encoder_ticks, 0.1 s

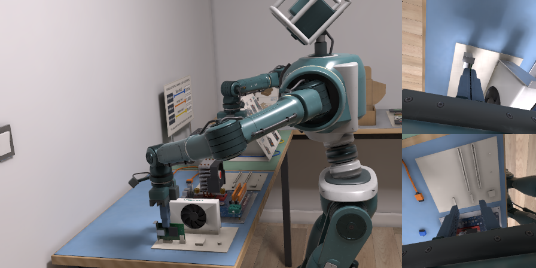R joints 79 64 -83 123 -96 90 -31, 375 -255 168, 0 0 -100, -100 1 0, 40. L joints 76 55 -95 92 -98 73 -141, 474 301 65, 0 -2 -100, 0 -100 2, 0. Torso joints 457. Base. Camera -23 1584 638, 27 -94 -22, -96 -26 -8
2944,2779,1102,3445,956,3067,1692,40,2913,2673,970,3100,932,2882,440,0,457,0,0,2048

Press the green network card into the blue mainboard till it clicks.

2944,2780,1102,3446,956,3067,1692,40,2939,2686,983,3124,945,2917,445,0,457,0,0,2048
